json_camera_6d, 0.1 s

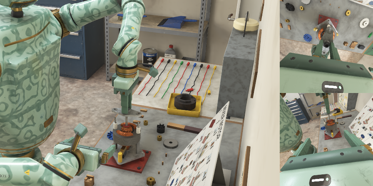R -133 145 1040, 26 -16 95, 96 15 -23, 110. L -44 48 1233, -2 89 46, -30 43 -85, 23. Base. Camera 823, 2 -89 -46
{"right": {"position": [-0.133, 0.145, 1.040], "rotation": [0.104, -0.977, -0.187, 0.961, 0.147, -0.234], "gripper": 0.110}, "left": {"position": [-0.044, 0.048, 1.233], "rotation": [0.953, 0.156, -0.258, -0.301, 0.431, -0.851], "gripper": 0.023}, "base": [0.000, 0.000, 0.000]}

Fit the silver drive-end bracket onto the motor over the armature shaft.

{"right": {"position": [-0.133, 0.145, 1.040], "rotation": [0.104, -0.977, -0.187, 0.961, 0.147, -0.234], "gripper": 0.110}, "left": {"position": [-0.043, 0.053, 1.235], "rotation": [0.953, 0.156, -0.259, -0.301, 0.431, -0.851], "gripper": 0.007}, "base": [0.000, 0.000, 0.000]}
